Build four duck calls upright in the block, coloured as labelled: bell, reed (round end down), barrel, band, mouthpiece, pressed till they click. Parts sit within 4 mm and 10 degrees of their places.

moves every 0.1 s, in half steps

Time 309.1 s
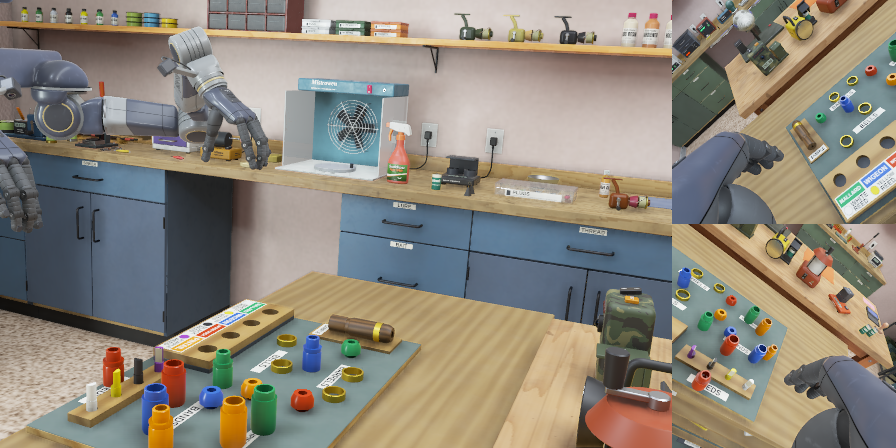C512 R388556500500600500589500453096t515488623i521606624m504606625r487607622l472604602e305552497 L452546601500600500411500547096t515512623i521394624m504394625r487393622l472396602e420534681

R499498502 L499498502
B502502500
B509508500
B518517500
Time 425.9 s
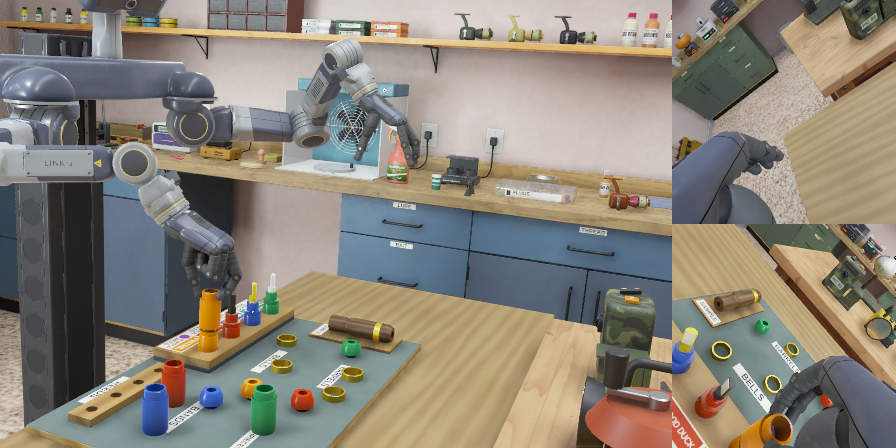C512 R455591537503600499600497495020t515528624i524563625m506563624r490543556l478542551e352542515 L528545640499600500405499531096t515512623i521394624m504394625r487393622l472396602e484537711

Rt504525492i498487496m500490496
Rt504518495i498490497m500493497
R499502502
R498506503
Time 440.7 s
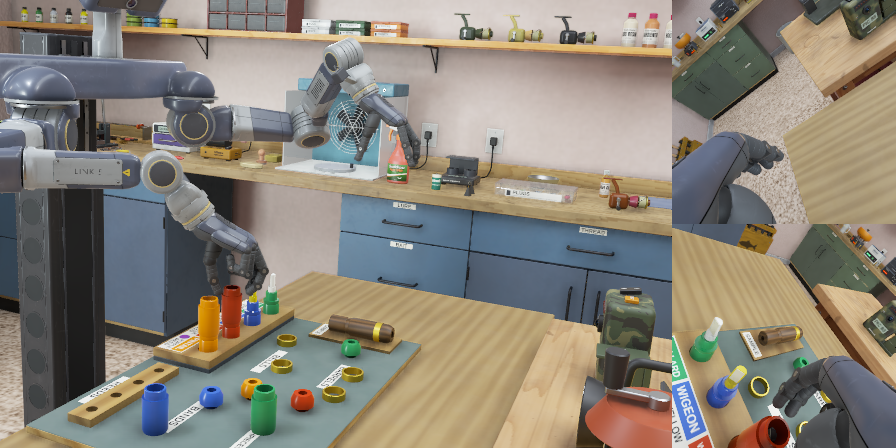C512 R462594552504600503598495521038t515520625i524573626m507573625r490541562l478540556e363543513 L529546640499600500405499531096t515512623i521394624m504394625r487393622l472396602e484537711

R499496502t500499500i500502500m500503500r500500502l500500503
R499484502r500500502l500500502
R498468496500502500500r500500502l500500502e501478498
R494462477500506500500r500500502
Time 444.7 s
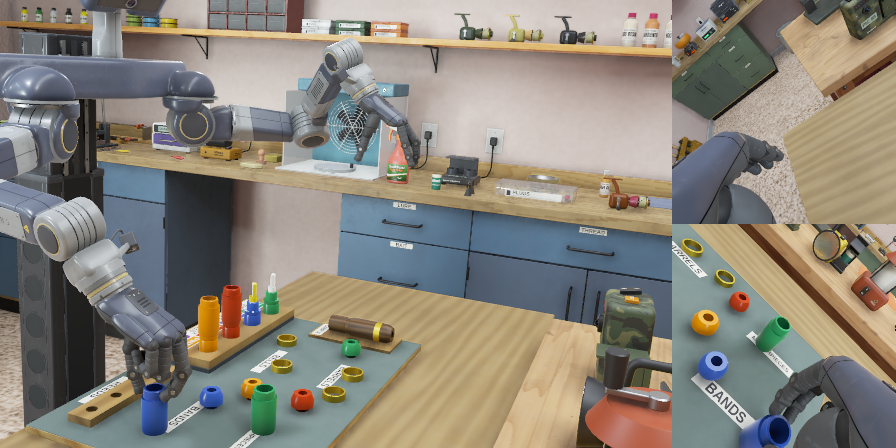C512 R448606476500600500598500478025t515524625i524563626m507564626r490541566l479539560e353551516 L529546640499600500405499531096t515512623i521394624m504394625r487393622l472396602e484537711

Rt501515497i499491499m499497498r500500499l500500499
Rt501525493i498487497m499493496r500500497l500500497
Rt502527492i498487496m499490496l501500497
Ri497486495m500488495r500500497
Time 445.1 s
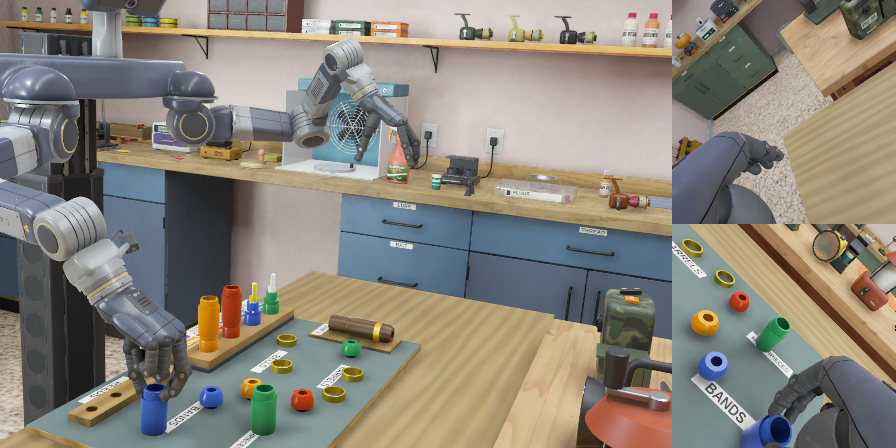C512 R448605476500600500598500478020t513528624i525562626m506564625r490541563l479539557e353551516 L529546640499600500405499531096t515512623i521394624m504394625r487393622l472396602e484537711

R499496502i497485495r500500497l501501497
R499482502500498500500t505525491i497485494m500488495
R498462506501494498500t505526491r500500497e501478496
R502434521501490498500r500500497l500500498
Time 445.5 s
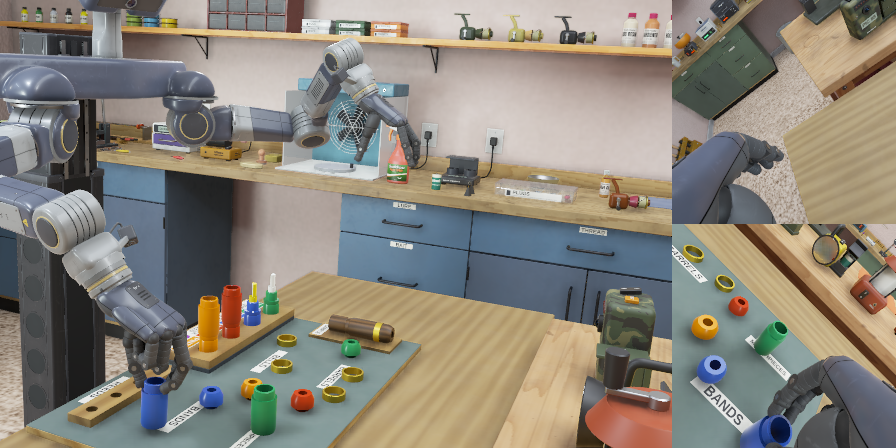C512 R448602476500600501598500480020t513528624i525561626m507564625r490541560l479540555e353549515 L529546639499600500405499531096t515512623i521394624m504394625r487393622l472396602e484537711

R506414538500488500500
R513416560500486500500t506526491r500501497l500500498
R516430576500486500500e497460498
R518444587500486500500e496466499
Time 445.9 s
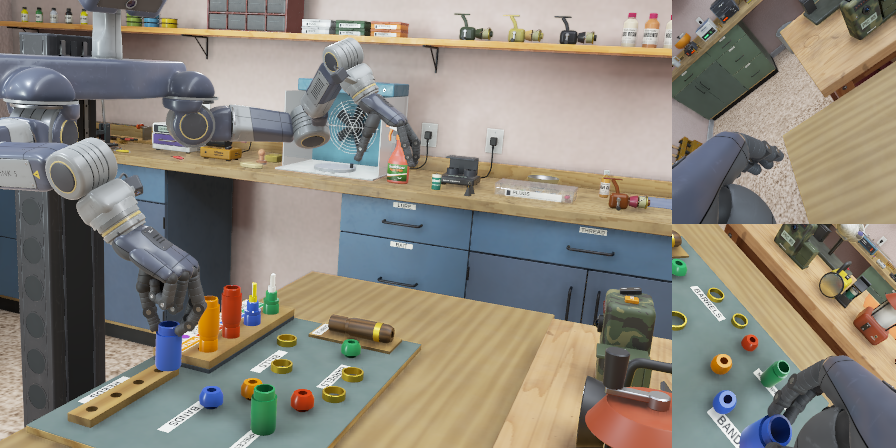C512 R451585488500600500600500490020t513528624i525561626m507564625r490541557l479540552e352540515 L529546640499600500405499531096t515512623i521394624m504394625r487393622l472396602e484537711

R519456596500488500500t506526491i496485495r499501499l500501499e498470499
R520466601501488498500e507480497
R519472603503486499500e508482498
R522478602503486499500t505527491i496483494m499487495r500501499l500501499e517484497
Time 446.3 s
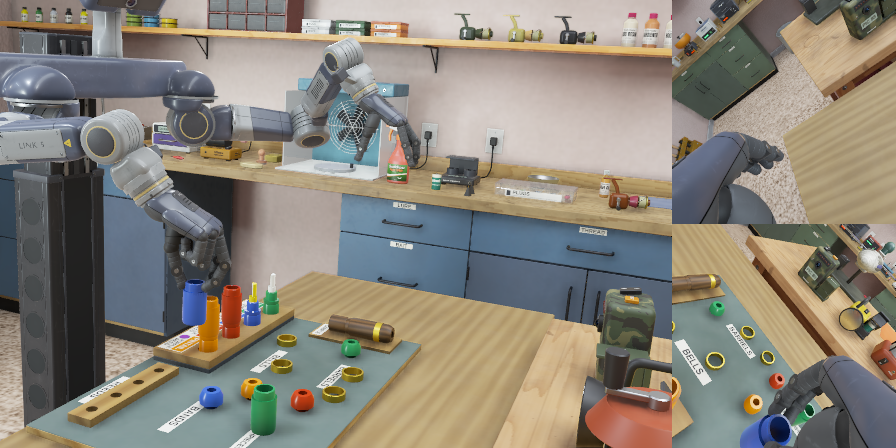C512 R455577510501600501600499500020t514528624i525562626m507564625r490542556l478541551e352535514 L529546640499600500405499531096t515512623i521394624m504394625r487393622l472396602e484536711

R522484602501486498500e527486496
R522486605500486500500m499488495e529482496
R521488604500486500500t505527490e537484496
R521490604501486498500e543482498
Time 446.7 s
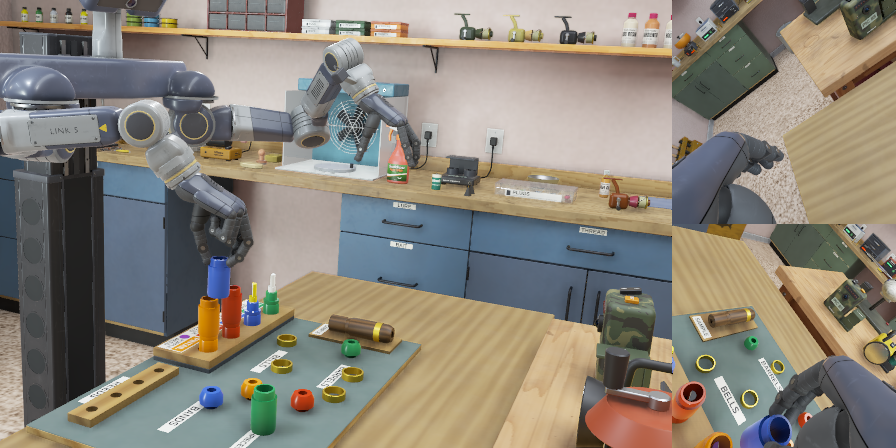C512 R460574532500600501599499511020t514528624i524562626m506563625r490543556l478542551e358531514 L529546640499600500405499531096t515512623i521394624m504394625r487393622l472396602e484537711

R521488604501486498500e547482498
R521492604501486498500e558484501
R522498602501486498500e559486502
R521510600501488498500e563488504
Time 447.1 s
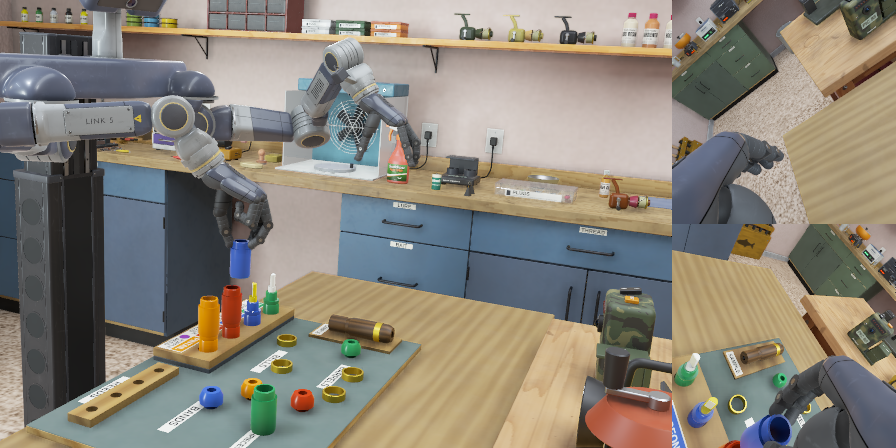C512 R466573555501600501598498521020t515528624i524562626m506563625r490543556l478542551e369527514 L529546640499600500405499531096t515512623i521394624m504394625r487393622l472396602e484537711

R518518590500488500500
R511524561500488500500
R503528531503492499500
R499518509501496498500
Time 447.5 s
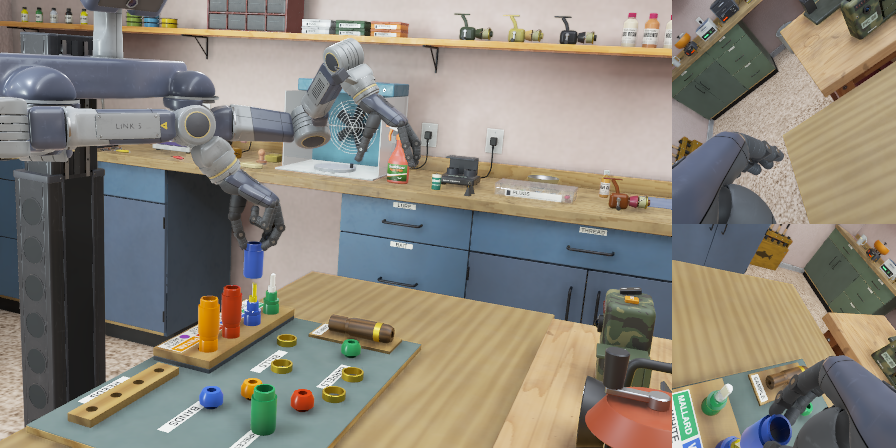C512 R469578569501600502596498529020t515528624i524562626m506563625r490543556l478542551e379528515 L529546640499600500405499531096t515512623i521394624m504394625r487393622l472396602e484537711

R496506502t503527491
hold
hold
hold
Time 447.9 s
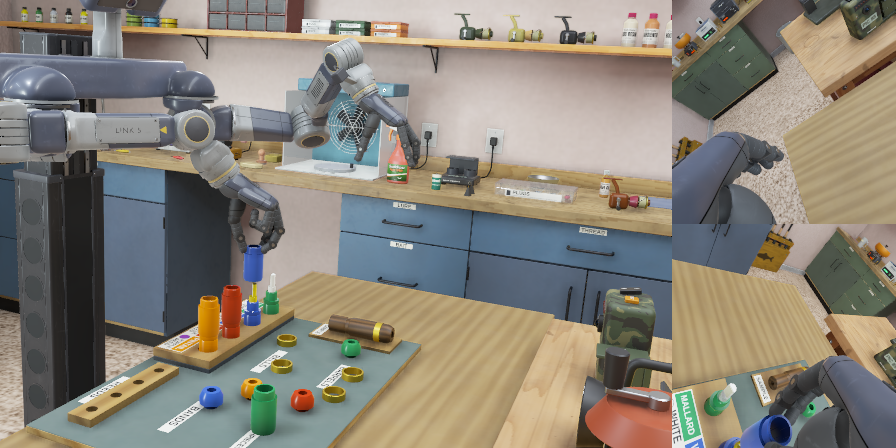C512 R469579569502600502596498529020t514527624i524562626m506563625r490543556l478542551e379528514 L529546640499600500405499531096t515512623i521394624m504394625r487393622l472396602e484537711

hold
R498498499
R497498498
hold
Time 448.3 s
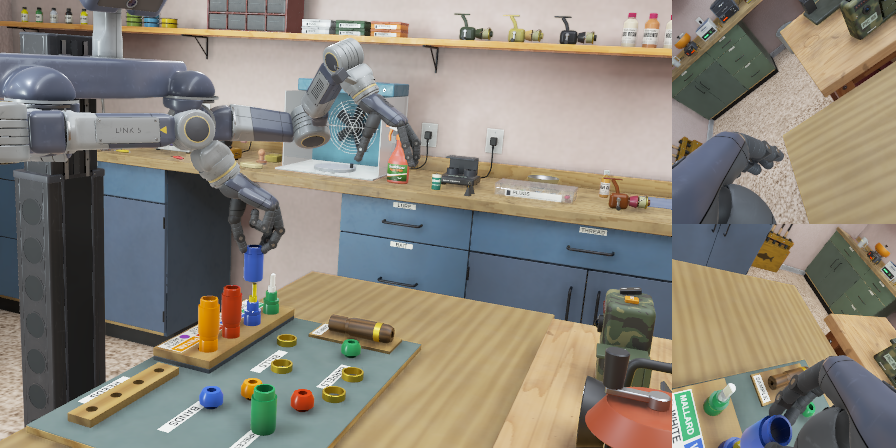C512 R469579569502600502596498529020t514527624i523562626m506563625r490543556l478542551e379528514 L529546640499600500405499531096t515512623i521394624m504394625r487393622l472396602e484537711

R497500501
hold
hold
R500498500502500501500
R502498501503500502500
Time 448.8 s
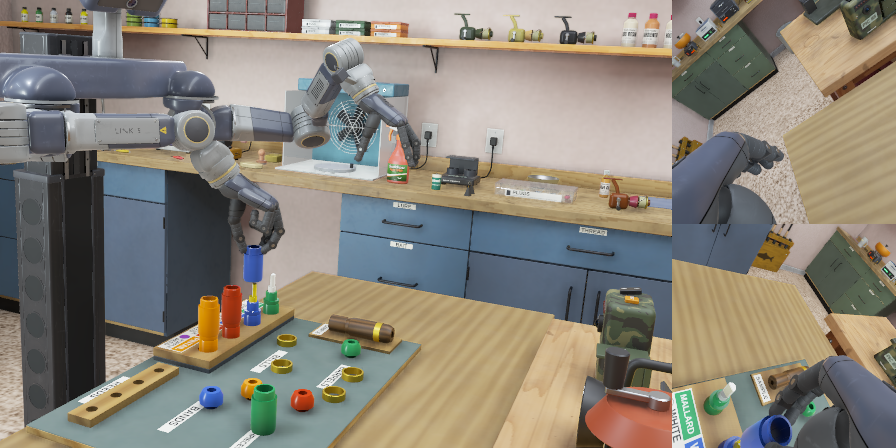C512 R469579569501600502596498529020t514527624i523562626m506563625r490543556l478542551e379529514 L529546640499600500405499531096t515512623i521394624m504394625r487393622l472396602e484537711

R501500503
R499506502
R497508501501500498500
R497510501
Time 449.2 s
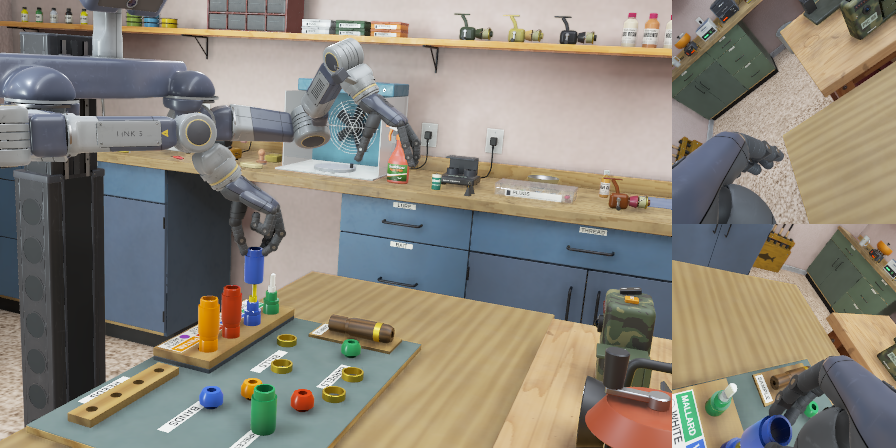C512 R469580569501600504596498529020t514527624i523562626m506563625r490543556l478542551e379530514 L529546640499600500405499531096t515512623i521394624m504394625r487393622l472396602e484537711

R498510499
R498510499
R497508501
R499508502
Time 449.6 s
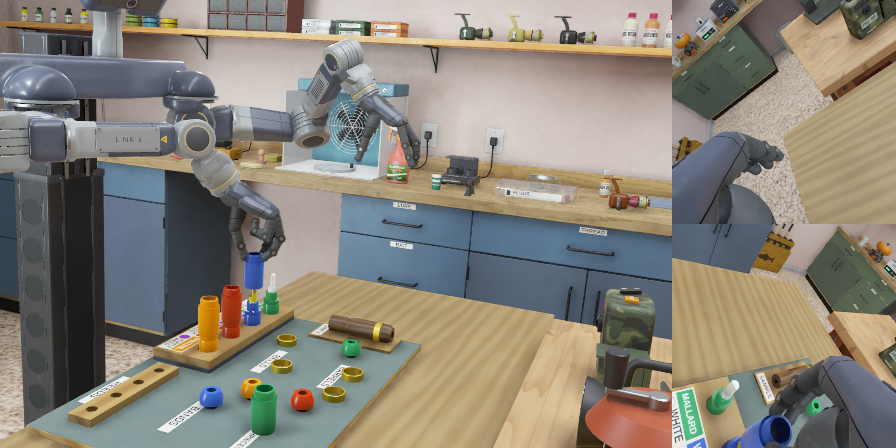C512 R469583569501600504596498529020t514527624i523562626m506563625r490543556l478542551e379531514 L529546640499600500405499531096t515512623i521394624m504394625r487393622l472396602e484537711

R499510502
R497510501e502500501
R497510501
R497508501
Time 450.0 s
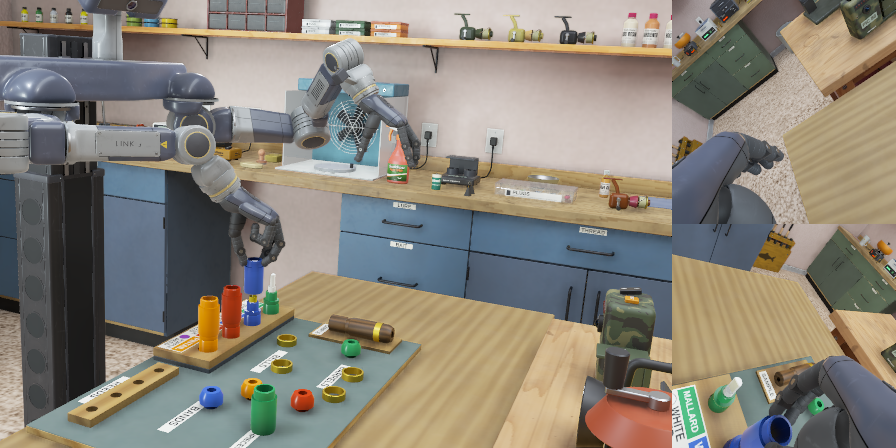C512 R469585569501600504596498529020t514527624i523562626m506563625r490543556l478542551e379532514 L529546640499600500405499531096t515512623i521394624m504394625r487393622l472396602e484537711

R497508501
R497510501
R499510502
R499508502
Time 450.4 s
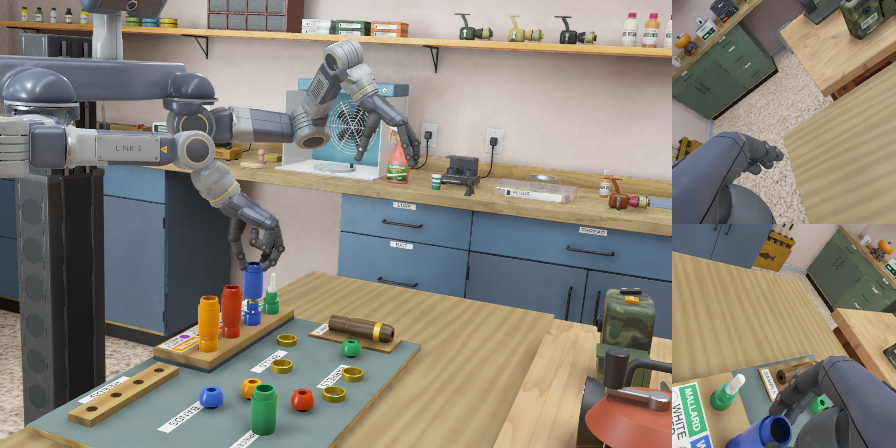C512 R469587569501600504596498529020t514527624i523562626m506563625r490543556l478542551e379533514 L529546640499600500405499531096t515512623i521394624m504394625r487393622l472396602e484537711

R497508501
R497510501
R497510501
R497510501
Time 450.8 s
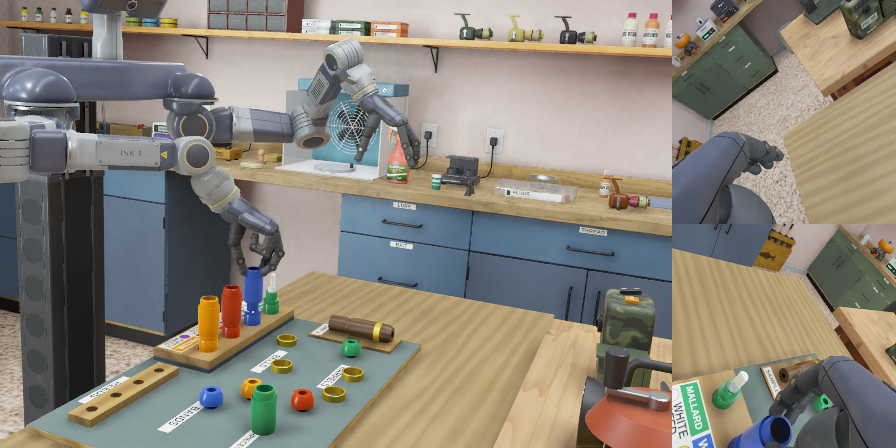C512 R469590569501600504596498529020t514527624i523562626m506563625r490543556l478542551e379535514 L529546640499600500405499531096t515512623i521394624m504394625r487393622l472396602e484537711

R497510501
R499508502
R499508502
R497510501
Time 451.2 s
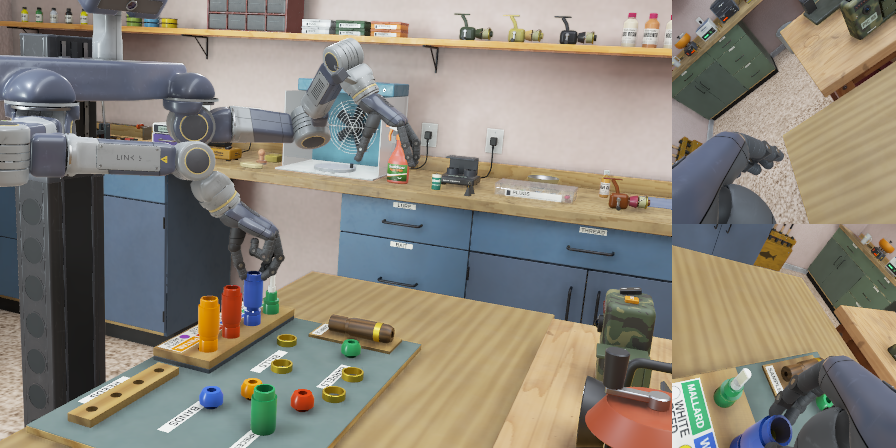C512 R469592569501600504596498529020t513527624i523562626m506563625r490543556l478542551e379536514 L529546640499600500405499531096t515512623i521394624m504394625r487393622l472396602e484537711

R497512501
R497512501
R497512501
R497514501
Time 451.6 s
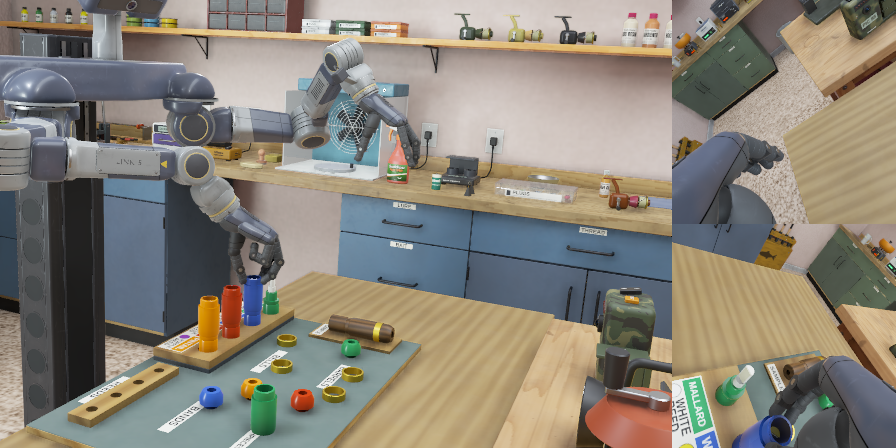C512 R469594569501600504596497529020t513527624i523561626m506563625r490543556l478542551e379537514 L529546640499600500405499531096t515512623i521394624m504394625r487393622l472396602e484537711

R497516501
R497518501e506500502
R498522499e506502502
R497526498t504529490m500490497
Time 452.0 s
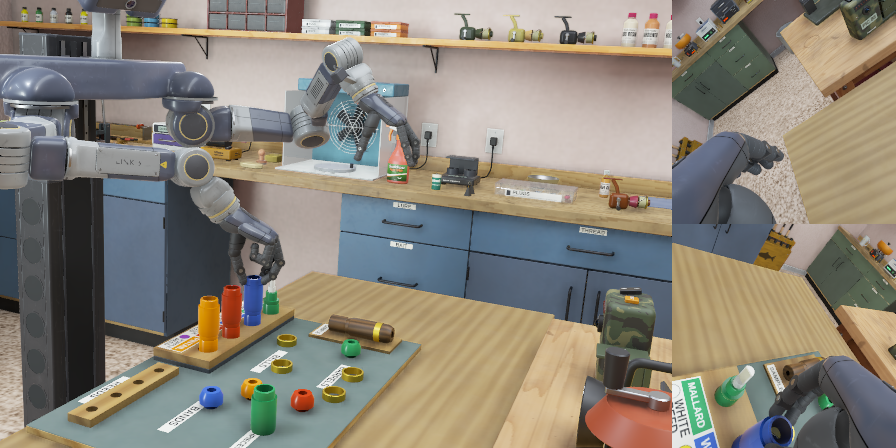C512 R469594569502600504595497530020t514526625i523560626m506562624r490543556l478542551e379537514 L528545640499600500405500531096t515512623i521394624m504394625r487393622l472396602e484537711

R494530498i498485494m500489496
R494534498
R494540498
R494544498
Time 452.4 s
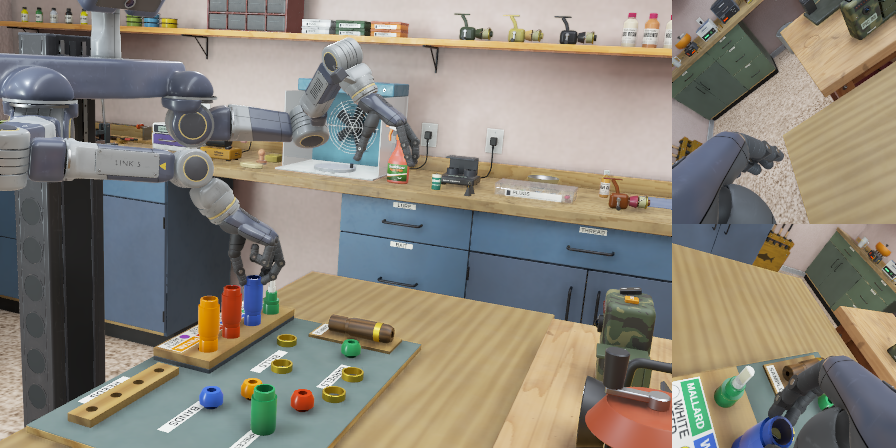C512 R469594569503600504595496529020t514525625i524559625m506561623r490543556l478542551e379537514 L528546640500600500405500531096t515512623i521394624m504394625r487393622l472396602e484537711

R501500498500500500500
hold
R503504499
hold
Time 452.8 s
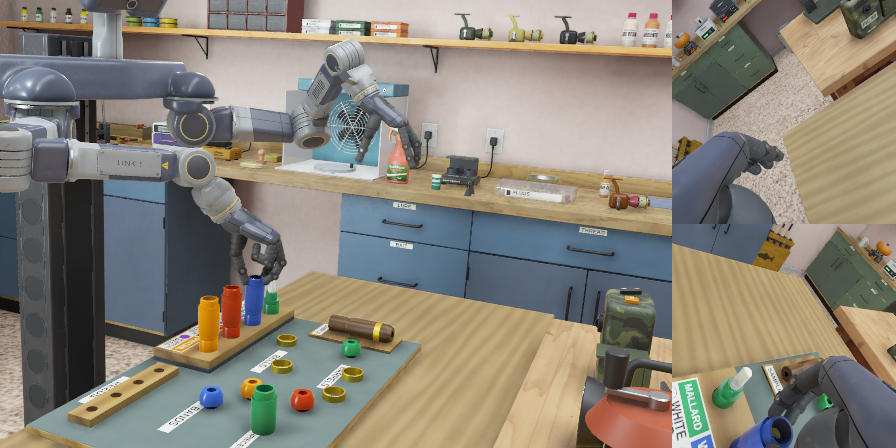C512 R470594569503600504596496529020t513526624i524560625m506562624r490543556l478542551e379537514 L529546639499600500405499531096t515512623i521394624m504394625r487393622l472396602e484537711

hold
hold
R500502500t504525492i497488496m499490496
R498500499t502511498i499495499m500496499
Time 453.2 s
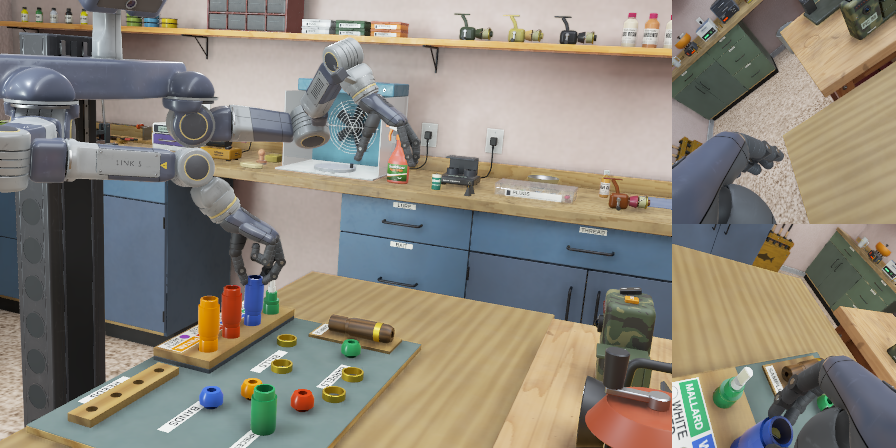C512 R470594569503600504595496529020t513526624i524560625m506562624r490543556l478542551e379538514 L529546640499600500405499531096t515512623i521394624m504394625r487393622l472396602e484537711

Rt500499500i500501500m500501500
Rt500498500i500501500m501502500
R499500502t500497500i500503500m500503500
Rt500497500i500504500m500504500
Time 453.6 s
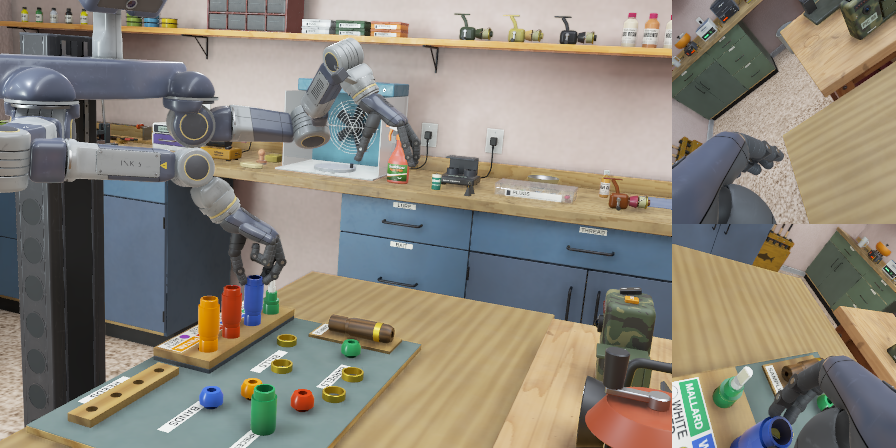C512 R470594569503600504596496529025t513523625i524562626m506564625r490543556l478542551e379538514 L529546640499600500405499531096t515512623i521394624m504394625r487393622l472396602e484537711

Rt501493499i500512499m500508500r500500503l500499503
Rt502494500i500510500r500499503
Rt502496500m500505501r500498507l501498506
Rt501502500r500499504l501499503
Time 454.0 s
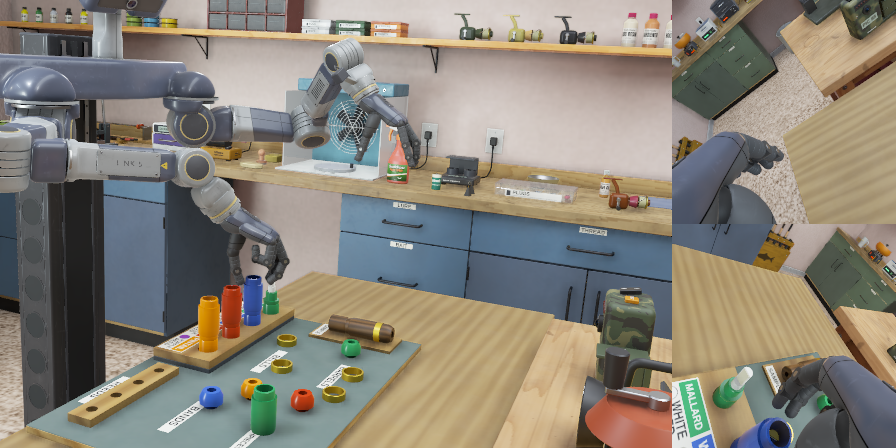C512 R470594569503600504595496529040t514517624i524573626m506572625r490541559l478540554e379538514 L529546640499600500405499531096t515512623i521394624m504394625r487393622l472396602e484537711

R497496501t501501500i499503500m500503501
R498482499r500500502l500500502
R499468494500502500500m500502500e500478500 Le503500499
R501462477500506500500r500500502
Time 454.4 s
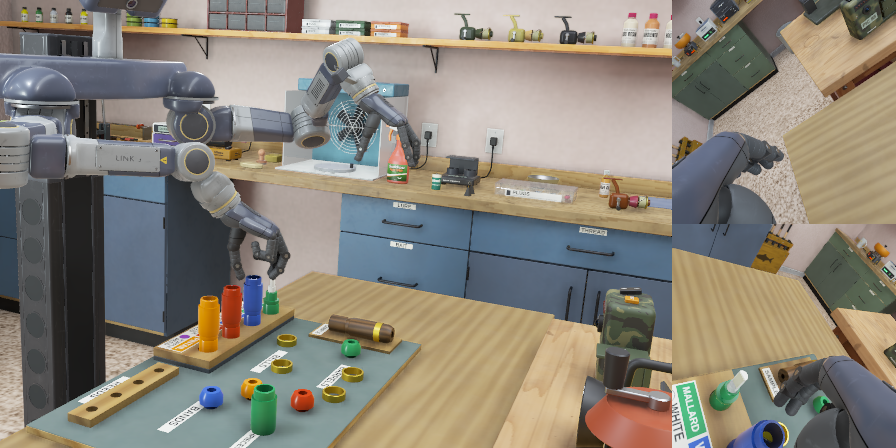C512 R470590569503600504596496529042t515518624i523575626m506575626r490541563l478539557e379535514 L529546640499600500405499531096t515512623i521394624m504394625r487393622l472396602e484537711

R506466453500510500500r500500502l500500502
R509482426499512502500r500500502
R513496407499512502500e478508497
R514508398500512500500r500499501l501500501e480512498
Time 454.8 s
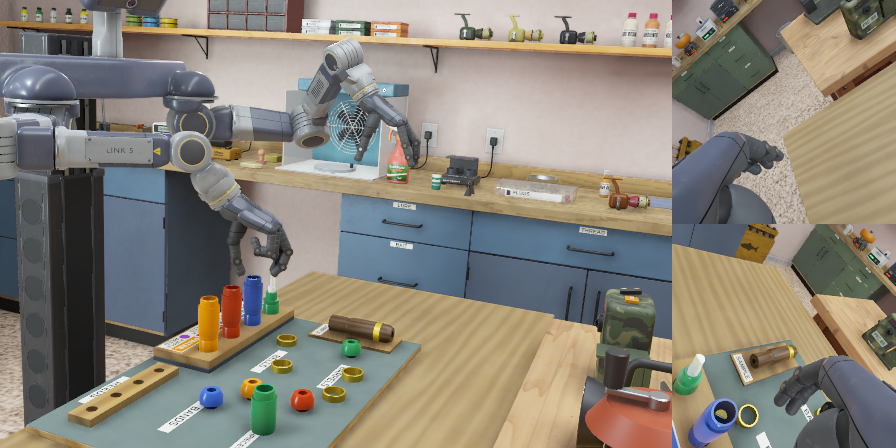C512 R472586554503600503598497521042t515518624i523576626m506575626r490541565l478539559e374534513 L529546640499600500405499531096t515512623i521394624m504394625r487393622l472396602e484537711

R515516396500514500500e487518498
R514520398499514502500e496520499
R513520400497514501500e500518500
R515520401497514501500e509520501
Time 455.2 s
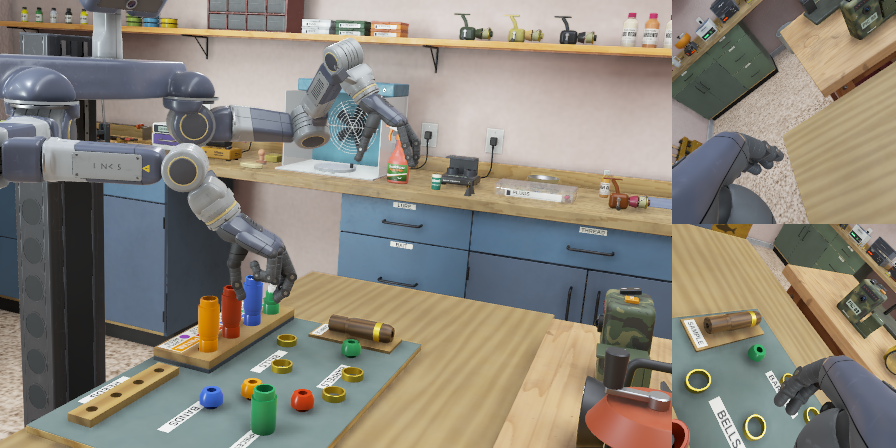C512 R476590531502600503599498511042t515518624i523576626m506575626r490540566l479539560e372538513 L529546640499600500405499531096t515512623i521394624m504394625r487393622l472396602e484537711

R516518399497514501500e513520502
R516520399498512499500e518518502
R515522401500512500500
R515520401497514501500
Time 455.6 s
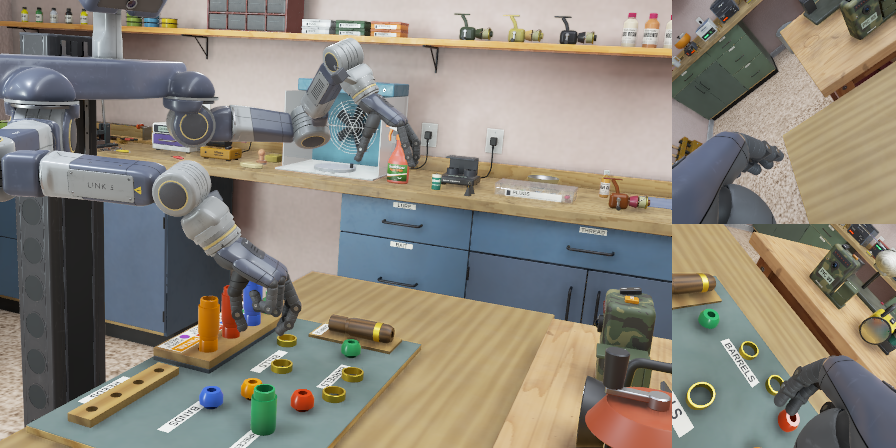C512 R480595508502600502600498501042t515518624i523576626m506575626r490540566l479539560e375542514 L529546640499600500405499531096t515512623i521394624m504394625r487393622l472396602e484537711

R515520401497514501500
R515518401497514501500
R515518408497514501500
R510514429497512501500
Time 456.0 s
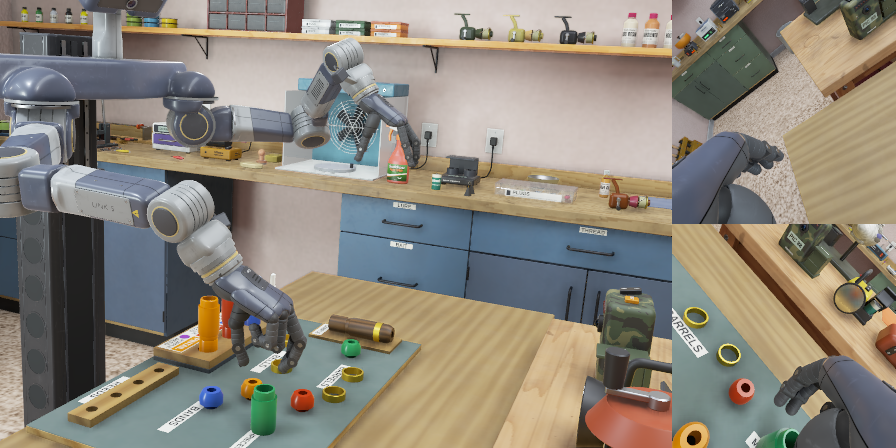C512 R483600487501600501600499491042t515518624i523576626m506575626r490540566l479539560e384546516 L529546640499600500405499531096t515512623i521394624m504394625r487393622l472396602e484537711

R506508453498508499500e535498509
R502502480498504499500
R499498494
hold
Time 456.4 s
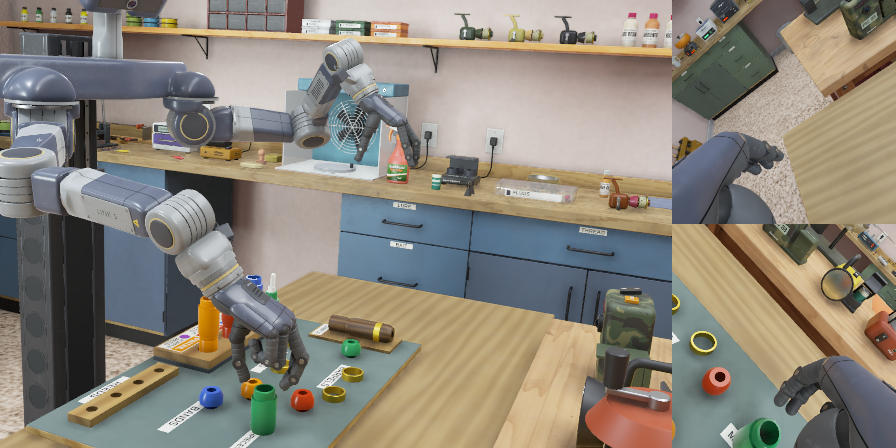C512 R484601480501600500599499487042t515518624i523576626m506575626r490540566l479539560e388546517 L529546640499600500405499531096t515512623i521394624m504394625r487393622l472396602e484537711

hold
hold
L499500502
R498498503
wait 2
R498506503
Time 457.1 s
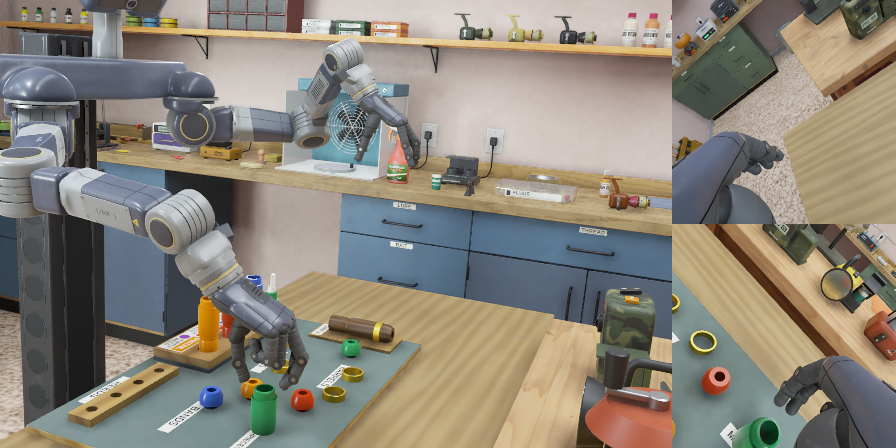C512 R484601480501600500599499487042t515518624i523576626m506575626r490540566l479539560e388546517 L529546640499600500405499531096t515512623i521394624m504394625r487393622l472396602e484537711

R499516504500502500500t500504500i500495500m500495500
R498520503t500505500i500494500
R499518502501500503500t500505500i500494500m500494500
R499510502t500504500i500494500m500494500
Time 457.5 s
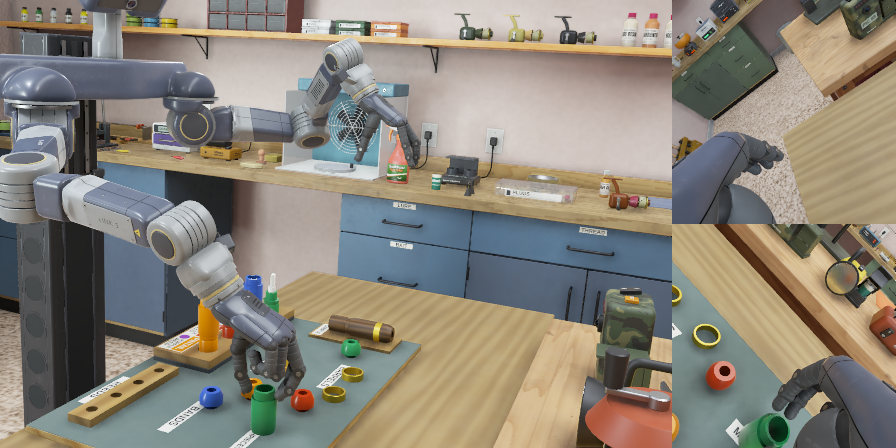C512 R484605480500600500599500486032t515523624i523569626m506569626r490540566l479539560e389548517 L529546640499600500405499531096t515512623i521394624m504394625r487393622l472396602e484537711

R499502502500500500500t500504500i500494500m500494500
Rt500504500i500494500m500494500
Rt500504500i500494500m500494500
Rt499500500i500494500m500499500
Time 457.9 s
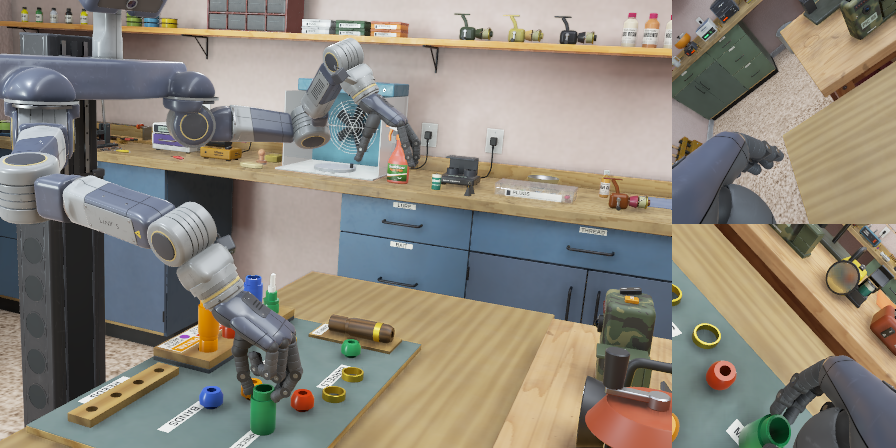C512 R484605480500600500599500486024t515525625i524563626m506564626r490540566l479539560e389548518 L529546640499600500405499531096t515512623i521394624m504394625r487393622l472396602e484537711

Rt500506498i500497498m500497498
Rt501518495i499493497m500493496r500500498l500500498
Rt503526492i498490496m500489495r500500497
Rt502520495i499492498m499490496l501500497
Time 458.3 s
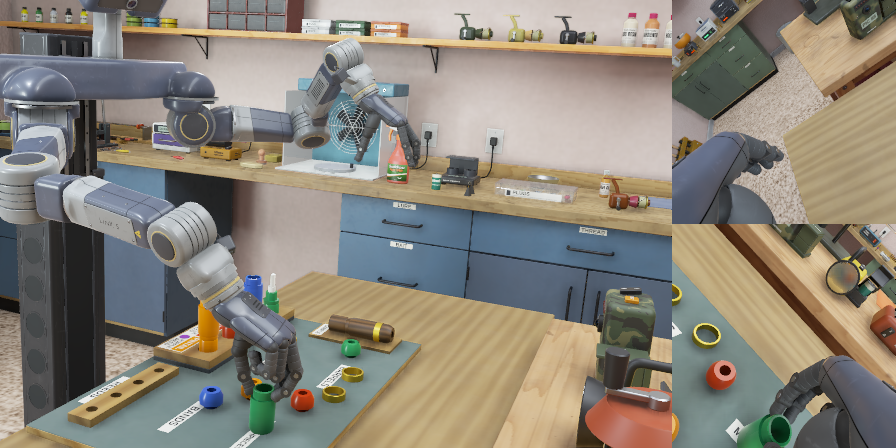C512 R484606480500600500599500486021t515527624i524562625m507565626r490540564l479539558e389548518 L529546640499600500405499531096t515512623i521394624m504394625r487393622l472396602e484537711

R498498503r500500497
Rt503518495i499491497m499489495r500500497l501500497
hold
R498496503r500500497l500500498
